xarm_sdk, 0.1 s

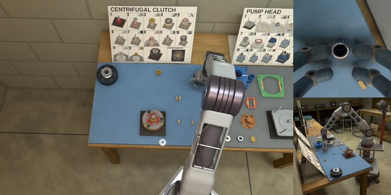R 556 -501 8, 0 1 -100, -99 -14 0, 27, tips 18 -22 130, 18 21 131, -18 21 130, -18 -21 130. Base. Camera 400 123 1199, 26 -31 -92, -77 -64 0
arm.set_servo_cartesian([556.2, -500.6, 7.8, 179.9, 0.3, -81.9])
arm.set_gripper_position(180)
arm.move_thumb(18.1, -21.6, 130.4)
arm.move_index(18.4, 21.0, 130.8)
arm.move_middle(-18.4, 21.3, 130.2)
arm.move_ring(-18.4, -20.9, 130.1)
base.move(0.0, 0.0, 0.0)

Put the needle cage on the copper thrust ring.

arm.set_servo_cartesian([556.4, -500.6, 8.0, 179.9, 0.3, -81.9])
arm.set_gripper_position(103)
arm.move_thumb(18.1, -14.0, 130.4)
arm.move_index(18.4, 15.9, 130.8)
arm.move_middle(-18.4, 14.7, 130.2)
arm.move_ring(-18.4, -14.4, 130.1)
